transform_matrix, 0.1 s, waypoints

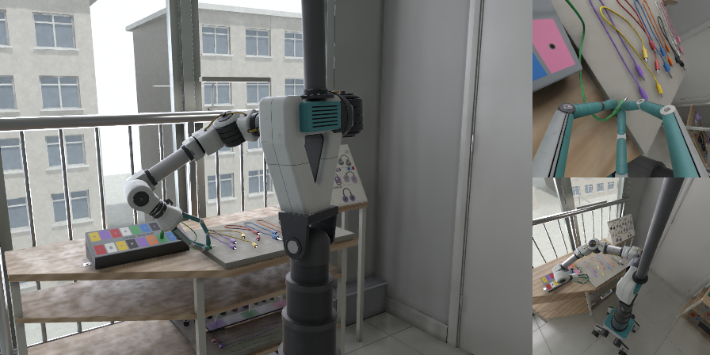R 465 -55 42, -20 -70 -69, -93 -9 36, 7, tips 0 -14 199, 5 4 198, -9 6 199. Base. Camera -628 870 533, 65 -74 -18, -75 -66 -1
matrix: 0.315 -0.927 -0.201 0.465 -0.710 -0.090 -0.699 -0.055 0.630 0.363 -0.686 0.042; gripper: 0.007; thumb: 0.000 -0.014 0.199; index: 0.005 0.004 0.198; middle: -0.009 0.006 0.199
base: 0.000 0.000 0.000

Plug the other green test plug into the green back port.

matrix: 0.315 -0.927 -0.202 0.465 -0.710 -0.089 -0.699 -0.054 0.630 0.363 -0.687 0.036; gripper: 0.000; thumb: 0.000 -0.008 0.197; index: 0.005 0.003 0.198; middle: -0.005 0.000 0.197
